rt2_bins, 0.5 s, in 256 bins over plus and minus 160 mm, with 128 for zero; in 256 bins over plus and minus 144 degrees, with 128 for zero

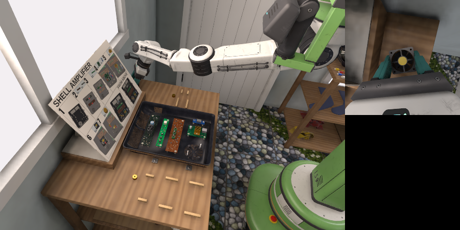R 1051 -32 24, 39 23 -89, 51 -86 0, 59. Base. Camera 548 789 778, 21 -66 -72, -93 -37 7

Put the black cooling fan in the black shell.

0 124 129 182 128 128 127 125 128 128 128
